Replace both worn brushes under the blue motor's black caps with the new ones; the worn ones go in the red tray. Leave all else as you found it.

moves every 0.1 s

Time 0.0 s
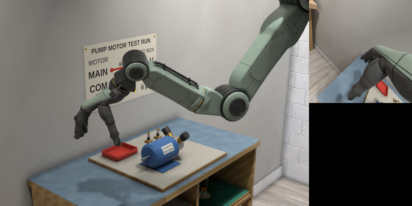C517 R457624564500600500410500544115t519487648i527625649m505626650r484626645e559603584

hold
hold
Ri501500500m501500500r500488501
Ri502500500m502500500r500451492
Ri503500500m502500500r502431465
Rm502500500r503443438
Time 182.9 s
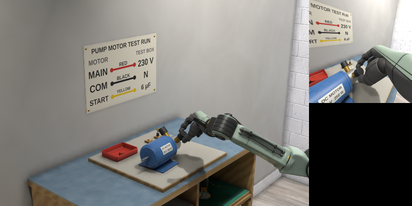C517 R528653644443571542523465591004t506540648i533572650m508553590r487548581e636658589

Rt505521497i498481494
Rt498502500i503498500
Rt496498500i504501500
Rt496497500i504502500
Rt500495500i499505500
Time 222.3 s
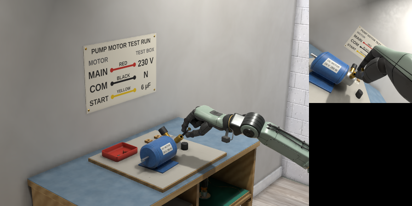C517 R531650642444571542443429542000t520546649i522568650m508553579r487550570e661659586

R498504502
R498504502
R497504502
R497503502
R497503502
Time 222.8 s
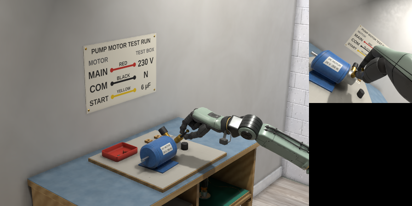C517 R529652643444571543443429542000t520546649i522568650m508553579r487550570e660659586

R497503502
R497504502
hold
hold
hold
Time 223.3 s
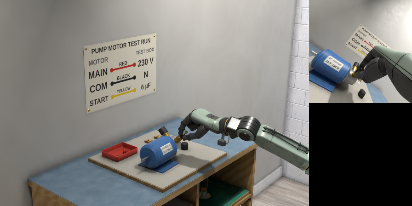C517 R528653643444571543443429542000t520546649i522568650m508553579r487550570e659660586

R500500500t501505499i501495499m500500499r500501500
Rt500502500i500498500m500500499r500501500
Rt500499500i500501500m500500501r500499500
Rm500500501r500499500
Rt500499499
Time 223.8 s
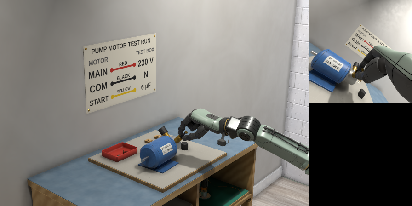C517 R528653643444571543443429542000t519544649i522570650m508553579r487550570e659660586

Ri500501500
Rt500497500i499503500
Rt500492500i499507499m500500502r500499503
Rt500490500i499509500m500501504r500499506
Rt500493500i499506500m500502505r500499507
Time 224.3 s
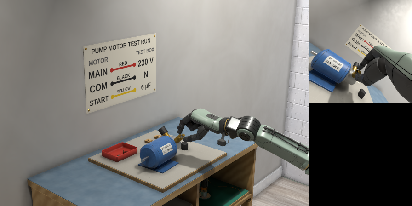C517 R528653643444571543443429542006t519539648i521574650m508553580r487549572e659660586

Rm500501504r500500506
Rr500500504
Rm500500502
Rm500500502
Rm500500502
hold
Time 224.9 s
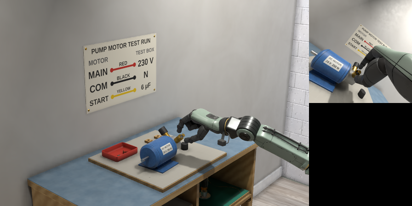C517 R528653643444571543443429542014t519533649i520579650m508554587r487549579e659660586

Rm500499502
R502497500t500498500i499502500
R512484497499501499500t500494500i499506500
R522473495498502498500t500493500i499507500m500499501
R517477504494505493500m500499501
R506488516490508488500
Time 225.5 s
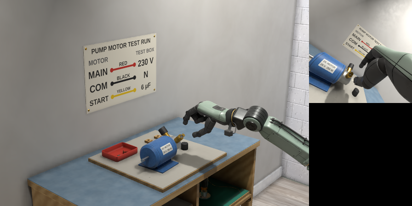C517 R535645643449575541442434548023t519527649i520585650m508553589r487549579e659660586

R499495524487508486500
R497498530486505484500
R498500534486502483500
R496504536485499482500
R493510536484495481500
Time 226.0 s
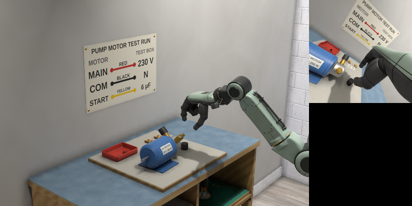C517 R535646659477595522430468564024t519526649i519586650m508552589r487549579e630657600

R489518533483493481500
R487526528484493483500
R491531518490495490500
R497533508
R500523501500500500500
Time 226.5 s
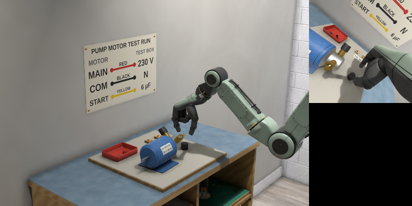C517 R530660670501600499420501560024t519526649i519586650m508552589r487549579e616649614

R500509499
hold
hold
R500509500
R501517499
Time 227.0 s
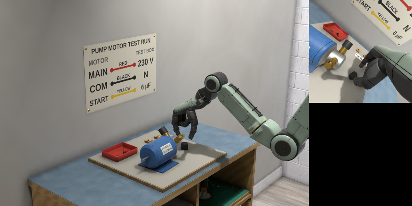C517 R530664670500600500420500560024t519526649i519586650m508552589r487549579e618650613

R501520499
R500519500
R500517500
R500513500
R500506500
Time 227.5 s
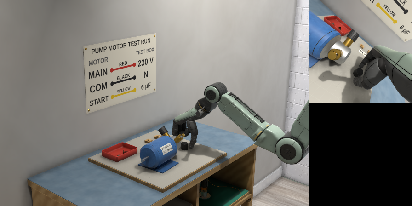C517 R531674670500600500420501560024t519526649i519586650m508552589r487549579e621652611

hold
R500500500
hold
Rt500502500i500498500
Rt500505500i500495500
hold
Rt500504500i500495500
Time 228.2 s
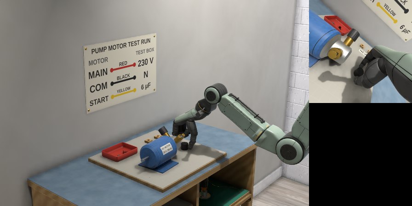C517 R531674670500600500420500560018t519530649i520582650m508552589r487549579e621652610

Rt500504500i501495500
Ri501495500
Rt500504500i501495500
Rt500502499i500497499
Rt501505498i501494498m500500498r500500498
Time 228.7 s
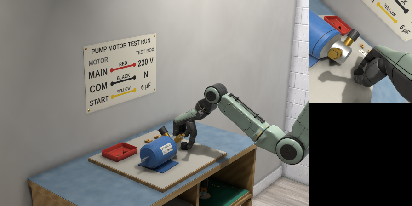C517 R531674670500600500420500560013t519533649i521578650m508552589r487549579e621652610

Rt501509497i501491497m500500496r500500496
R500496500t501510498
R501477499m500500496r500500497
R501457498501499500500m500500496r500500497
R504456494503493501500m500500496r500500497
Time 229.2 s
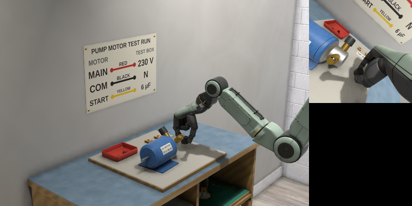C517 R531665670500600500420499560012t520534648i521577650m508553583r487549574e618651612

R507465489505485503500m500500496r500501497
R509472486508480504500m500500496r500501497
R510477484510478505500
R510481482511478505500m500501497r500501497
R509483481512478505500
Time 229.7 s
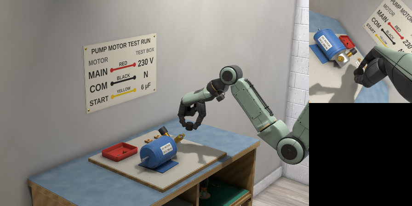C517 R535649663489598515405485527012t520534648i521577650m508553578r487550570e623653611

R507486479513478506500
R506488476514479507500m500501499r499501499
R505492474515480507500
R503495472515481508500
R502497470516482509500
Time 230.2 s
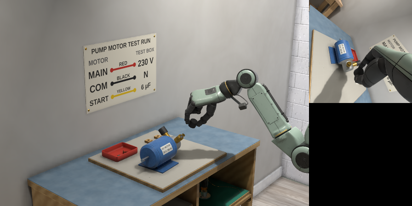C517 R537643650467588533406471483013t520534648i521577650m508554576r486551568e635657602

R501499471516483510500
R499502474515484510500
R495506479514487510500
R489514492508493506500
R485519504502498502500
